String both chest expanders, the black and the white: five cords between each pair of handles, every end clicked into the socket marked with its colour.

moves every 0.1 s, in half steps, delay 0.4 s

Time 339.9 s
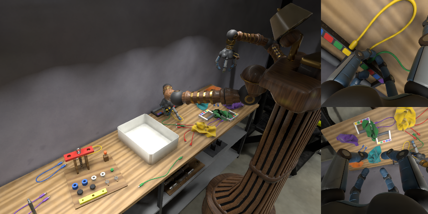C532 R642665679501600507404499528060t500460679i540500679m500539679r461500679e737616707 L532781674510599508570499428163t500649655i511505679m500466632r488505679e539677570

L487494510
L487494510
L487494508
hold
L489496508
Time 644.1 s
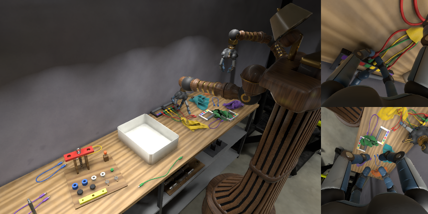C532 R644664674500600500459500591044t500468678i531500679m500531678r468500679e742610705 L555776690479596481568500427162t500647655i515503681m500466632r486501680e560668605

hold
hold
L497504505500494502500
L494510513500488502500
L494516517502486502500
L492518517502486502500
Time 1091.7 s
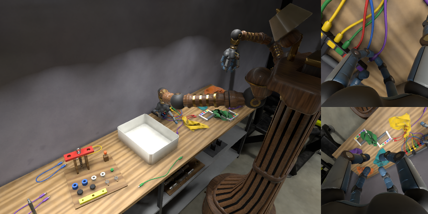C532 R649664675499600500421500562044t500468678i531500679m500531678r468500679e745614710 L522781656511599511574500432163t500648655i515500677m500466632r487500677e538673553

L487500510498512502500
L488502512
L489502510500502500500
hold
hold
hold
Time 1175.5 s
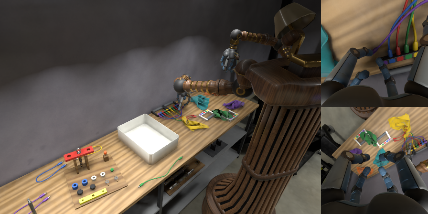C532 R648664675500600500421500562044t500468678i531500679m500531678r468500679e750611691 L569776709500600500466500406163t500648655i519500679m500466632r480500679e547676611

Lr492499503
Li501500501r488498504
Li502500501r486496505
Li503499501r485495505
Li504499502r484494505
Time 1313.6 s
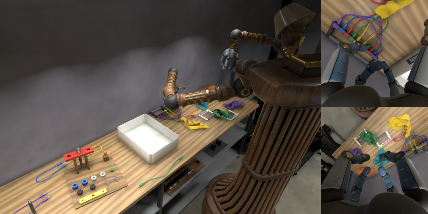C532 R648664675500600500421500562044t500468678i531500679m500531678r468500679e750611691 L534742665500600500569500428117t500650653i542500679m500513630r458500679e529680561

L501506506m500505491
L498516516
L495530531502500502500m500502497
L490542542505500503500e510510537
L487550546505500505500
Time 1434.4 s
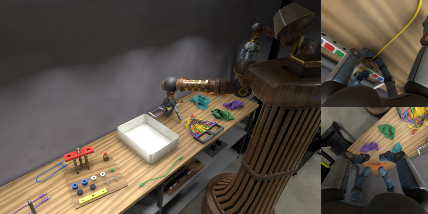C532 R694654695499600500422500562044t500468678i531500679m500531678r468500679e795607679 L533781672500600500570500428163t500648655i518500679m500466632r483500679e526658581

L533452493500532500500e498470502
L551464492500552500500e499476506
L569480490500566500500e502486516
L573486489498572500500e505488519
L573488487498574500500e505486519
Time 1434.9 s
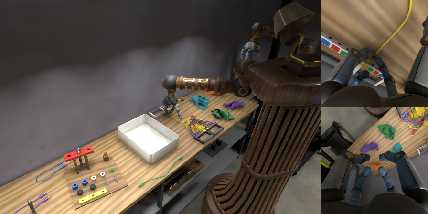C532 R694654695499600500422500562044t500468678i531500679m500531678r468500679e795607680 L536775671500600500563500423163t500648655i518500679m500466632r483500679e526654580

L573492487500574498500e505486519
L573492487500572498500
L573494487498572500500
L573496487498572500500e511492535
L573496487500572500500e511488533
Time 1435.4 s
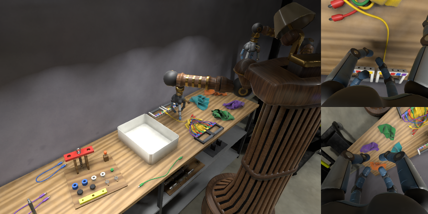C532 R694655695499600500422500562044t500468678i531500679m500531678r468500679e795607680 L554770668500600500503500400163t500648655i518500679m500466632r483500679e526648582

L573498487500572500500e513492536
L573498487498572498500e516494542
L575498487498572498500e519492546
L573498487500572500500
L571498487500572500500
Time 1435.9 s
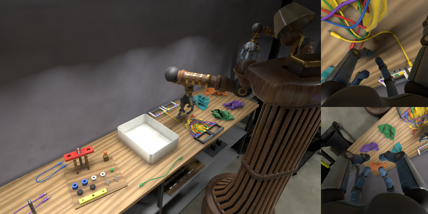C532 R694655695499600500422500562044t500468678i531500679m500531678r468500679e795607680 L574769665500600500437500423163t500648655i518500679m500466632r483500679e528644588

L573500487500572500500e523496547
L573500487500572500500e528494552
L569498488500568500500e530492552
L561498489500560500500e529492548
L545498489500544498500
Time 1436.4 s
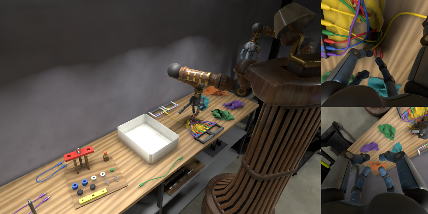C532 R694655695499600500422500562044t500468678i531500679m500531678r468500679e795607680 L594769662500600500401500483163t500648655i518500679m500466632r483500679e532641599

L527498492500528498500
L512498496500512500500
hold
hold
hold
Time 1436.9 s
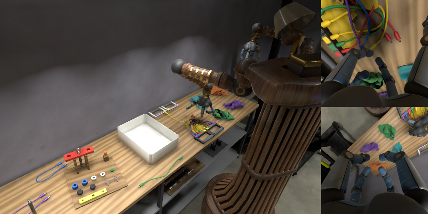C532 R694655695499600500422500562044t500468678i531500679m500531678r468500679e795607680 L610769660500600500407500537163t500648655i518500679m500466632r483500679e539639611

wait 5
L500500498
hold
hold
hold
Li502500500r497500500
hold
Lr498500500
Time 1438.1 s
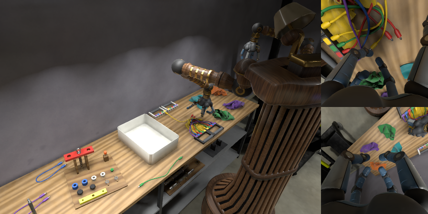C532 R694655695499600500422500562044t500468678i531500679m500531678r468500679e795607680 L610769659500600500408500540163t500648655i518500679m500466632r483500679e540639612

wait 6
L495510495
L489522494
L483532492500498500500
L480538491
L487538492
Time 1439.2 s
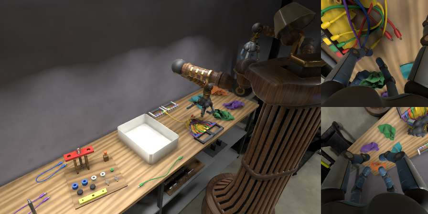C532 R694655695499600500422500562044t500468678i531500679m500531678r468500679e795607680 L610770659500600500408500540163t500648655i520500679m500466632r480500679e540639612

L493532495
L497524496
L500514498
hold
Li500501501r498500501
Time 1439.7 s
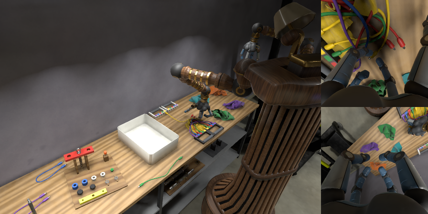C532 R694654695499600500422500562044t500468678i531500679m500531678r468500679e795607680 L606780658500600500408500539163t500648655i520500679m500466632r480500679e538646610

L502502498500498500500
Li501501502r497500502
Lr496500502
Li502501502
Li504501502r495500502
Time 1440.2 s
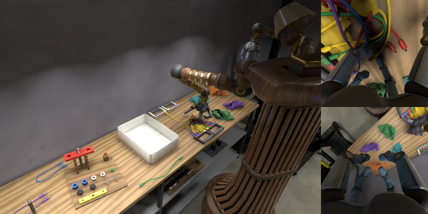C532 R694655695499600500422500562044t500468678i531500679m500531678r468500679e795607680 L606782658500600500408500539163t500648655i519500679m500466632r481500679e538648610

hold
hold
L500504498i485500493r513500495
hold
hold
Lr507500497
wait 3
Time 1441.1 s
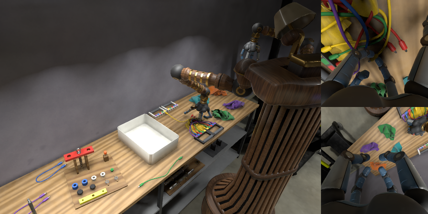C532 R694655695499600500422500562044t500468678i531500679m500531678r468500679e795607680 L606782658500600500408500538163t500648655i514500677m500466632r485500678e538648610

hold
Lr506500497
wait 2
L502494498
L502484498e503488506
L502478498e503482506
L502480498
L502488498r508500496
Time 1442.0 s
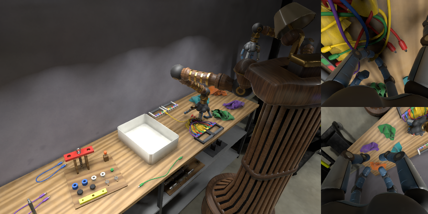C532 R694655695499600500422500562044t500468678i531500679m500531678r468500679e795607680 L606782658500600500408500538163t500648655i513500677m500466632r484500678e538648609

hold
L500498498
Li492500495
hold
hold
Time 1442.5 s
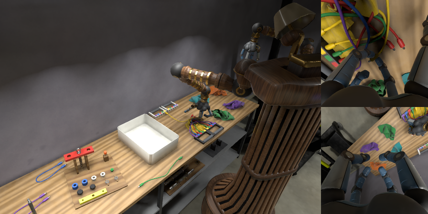C532 R694654695499600500422500562044t500468678i531500679m500531678r468500679e795607680 L606778658500600500408500538163t500648655i513500677m500466632r484500679e538644609

hold
L497490507500494500500
L492478517500486500500
L488468526500476500500
L483462535500466500500
L479464537502464500500
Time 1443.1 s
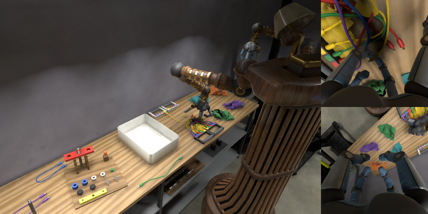C532 R694655695499600500422500562044t500468678i531500679m500531678r468500679e795607680 L606778658500600500407500538163t500648655i513500677m500466632r483500679e538644609

L477468536500464500500e500486500
L475474534500464500500
L473480534500464500500
L470484533500462500500
L468488531502464500500
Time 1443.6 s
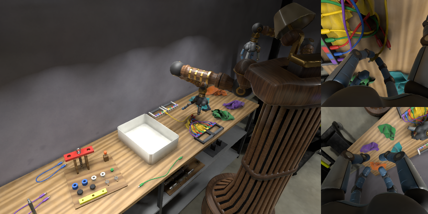C532 R694655695499600500422500562044t500468678i531500679m500531678r468500679e795607680 L601769667500600500401500511163t500648655i513500677m500466632r483500679e537641608

L468490531502464500500e500506500
L468490531500464500500e505500509
L467490533500464502500e505504509
L465492534502464502500e503512506
L459496534502464500500e503514504
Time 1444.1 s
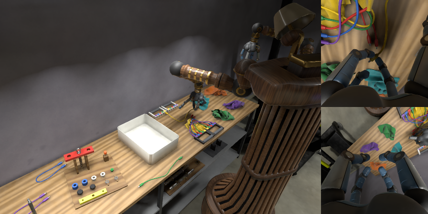C532 R694655695499600500422500562044t500468678i531500679m500531678r468500679e795607680 L592765676501600500403501475163t500648655i513500677m500466632r483500679e536640606

L451498536500464500500e503514508
L443504537500464500500e505522509
L435506542502464502500e505518507
L433510542503466504500e508520511
L435514542505468505500e511526517
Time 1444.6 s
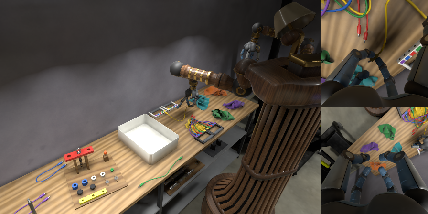C532 R694655695499600500422500562044t500468678i531500679m500531678r468500679e795607680 L581763686500600500418500443163t500648655i513500677m500466632r483500679e536641607

L443520537510474513500e511520517
L450522534517480522500e513508522
L458526528520486527500e516502524
L467526523520492527500e518502528
L482526513513496518500e515510522
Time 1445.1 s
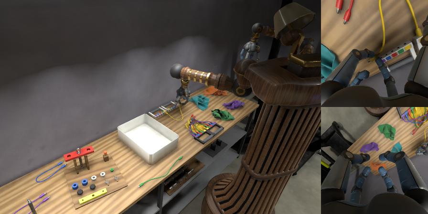C532 R694655695499600500422500562044t500468678i531500679m500531678r468500679e795607680 L563767698498600502441500419163t500648655i512500677m500466632r483500679e537646608

L493520505507498509500e510516515
L498510500503500506500e505516505
Le505512507
hold
hold
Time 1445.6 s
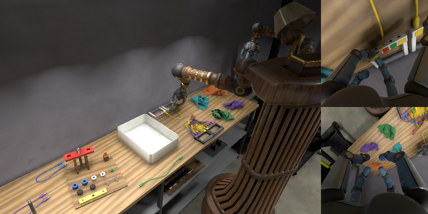C532 R694655695499600500422500562044t500468678i531500679m500531678r468500679e795607680 L553774705478597514450501413163t500648655i512500677m500466632r483500679e540647613

hold
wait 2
L506500497502496500500
L509502495502492502500
L507504495503494504500
L504506497503498504500
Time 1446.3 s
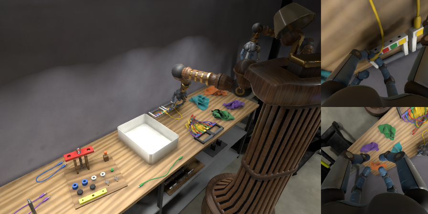C532 R694654695499600500422500562044t500468678i531500679m500531678r468500679e795607679 L553775705476596514450501413163t500648655i512500677m500466632r483500679e541648613

L502506500503500504500
L502506498
L502508498500500502500
L500508498500500502500
hold
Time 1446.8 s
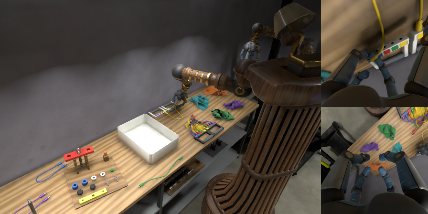C532 R694654695499600500422500562044t500468678i531500679m500531678r468500679e795607679 L554776705474595515454501411163t500648655i512500676m500466632r483500679e541649614

L500506498
Li495500497
hold
L500504498i495499498r510500495
L500500498
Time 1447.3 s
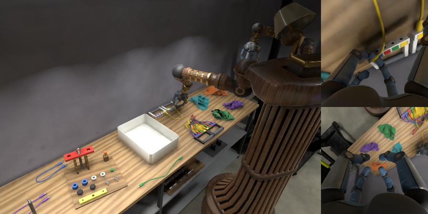C532 R694655695499600500422500562044t500468678i531500679m500531678r468500679e795607680 L554777705472595516453501412163t500648655i511501675m500466632r482500679e541649614

L500496498
L500492498
L500490498
hold
L502494498i493500496
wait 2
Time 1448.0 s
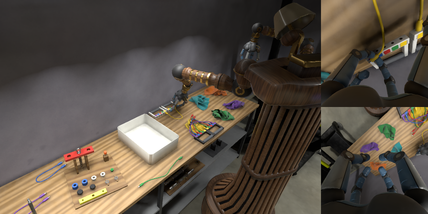C532 R694655695499600500422500562044t500468678i531500679m500531678r468500679e795607680 L554776705472595516453501412163t500648655i512500676m500466632r483500679e541649614

hold
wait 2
L500500500498506498500e505500505
L500502500495510497500e505500505
L502504498498506498500
L502506498501502504500
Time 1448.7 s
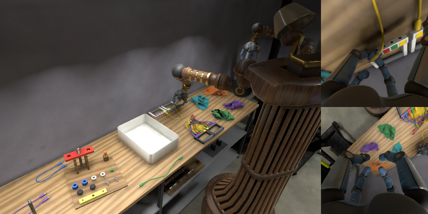C532 R694655695499600500422500562044t500468678i531500679m500531678r468500679e795607679 L554775705472595516453501412163t500648655i512500676m500466632r483500679e541648614

L502504498503500506500
L502506498505500505500
L502508498
L501508496501500504500
hold
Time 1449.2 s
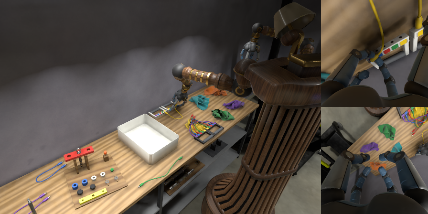C532 R694654695499600500422500562044t500468678i531500679m500531678r468500679e795607680 L554776705473595516449500414163t500648655i512500676m500466632r483501679e542648615

Li495500498
L500506498i496500498r511500494
hold
hold
L502500498
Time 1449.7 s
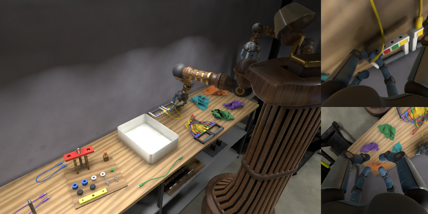C532 R694655695499600500422500562044t500468678i531500679m500531678r468500679e795607680 L554777705470594518449500414163t500648655i510500675m500466632r481501679e542648615

L501496496
L501492496
L500488498
hold
Li493500496
hold
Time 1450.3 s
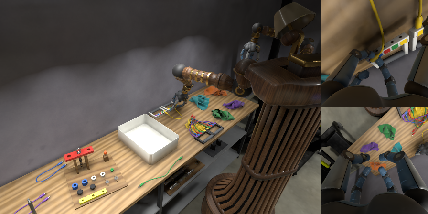C532 R694655695499600500422500562044t500468678i531500679m500531678r468500679e795607680 L554776705470594517449500414163t500648655i512500676m500466632r483501678e542648615

L502498498r509500495
hold
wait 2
Li484500490r516499490
hold
hold
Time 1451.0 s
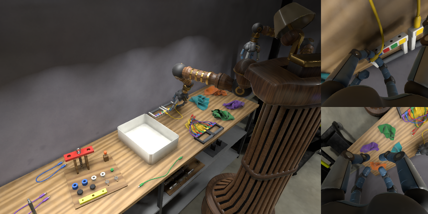C532 R694655695499600500422500562044t500468678i531500679m500531678r468500679e795607680 L554776705470594517449500414163t500648655i513500676m500466632r483501678e542647615

hold
hold
Lr515500491
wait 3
L499498492502490498500
L496498484501480494500e497504494
L493498479501472492500
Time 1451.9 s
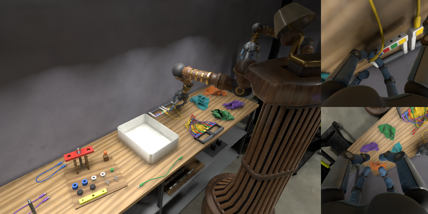C532 R694655695499600500422500562044t500468678i531500679m500531678r468500679e795607680 L554776705470594517449500414163t500648655i513500676m500466632r484500677e542647615

L493496477502468490500
L495496477502464490500
L490496475501464490500
L492498475501464490500e492512485
L490498475501464490500e492508485
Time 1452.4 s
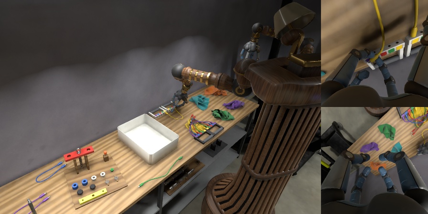C532 R694654695499600500422500562044t500468678i531500679m500531678r468500679e795607680 L553776701472595513465503407163t500648655i513500676m500466632r484500677e540648613

L492496475501464490500e491510483
L492496475502464488500e491512483
L492498473502464488500
L490498475501464490500
L490498475501466490500
